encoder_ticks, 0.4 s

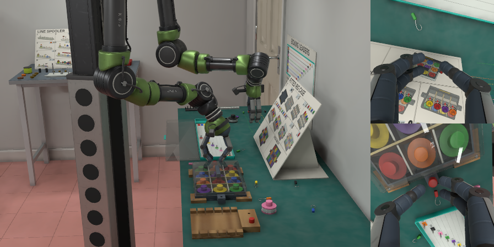R joints -52 -13 91 -34 -60 -117, 315 -6 49, -6 -3 -100, -100 0 6, 21, tips 0 -20 145, 12 19 147, -12 18 146. L joints -6 -3 93 -37 -107 -69, 417 252 122, 0 0 -100, -36 93 0, 23, tips 0 21 145, 12 -20 147, -12 -20 146. Torso joints 814. Base. Camera 611 -1600 721, -23 92 -32, 97 24 -3
1461,1904,3084,1659,1371,722,21,0,-20,145,12,19,147,-12,18,146,1984,2018,3110,1627,827,1258,23,0,21,145,12,-20,147,-12,-20,146,814,0,0,2048

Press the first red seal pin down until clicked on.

1425,1855,3145,1621,1371,777,21,0,-20,146,12,19,147,-12,18,146,1984,2018,3110,1627,827,1258,23,0,20,145,12,-19,147,-12,-20,146,814,0,0,2048
